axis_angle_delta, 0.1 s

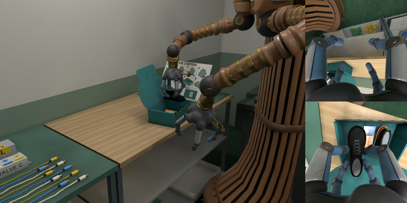R 529 -95 143, 0 -1 -100, 92 40 -1, 54, tips 0 -39 177, 33 4 175, 5 35 178, -36 -6 177. L 422 469 129, 13 -37 -92, 11 93 -36, 109, tips 0 64 179, 64 0 179, 0 -64 179, -65 0 179. Base. Camera 516 1480 642, 9 -94 -33, -100 -9 -1

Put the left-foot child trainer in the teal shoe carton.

right position: 0.0 -0.1 -3.6; rotation: 0.68 -0.66 0.32 0.5; gripper: 3.9; thumb: 0.0 1.2 -0.4; index: -1.4 -0.4 -0.6; middle: -0.5 -2.1 -1.0; ring: 1.8 0.6 -0.8
left position: 0.0 0.0 0.0; gripper: 11.0; thumb: 0.0 0.0 0.0; index: 0.0 0.0 0.0; middle: 0.0 0.0 0.0; ring: 0.0 0.0 0.0
base: 0.0 0.0 0.0
